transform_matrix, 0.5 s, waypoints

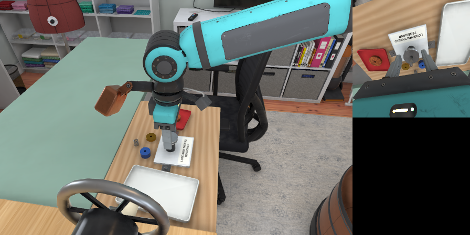R 824 408 807, 0 0 -100, -35 94 0, 52. Camera 587 770 1242, 39 -65 -65, -87 -50 -2
matrix: -0.938 -0.347 0.001 0.824 -0.347 0.938 -0.001 0.408 -0.001 -0.001 -1.000 0.807; gripper: 0.052

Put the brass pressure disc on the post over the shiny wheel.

matrix: -0.938 -0.347 0.000 0.845 -0.347 0.938 0.000 0.405 0.000 0.000 -1.000 0.869
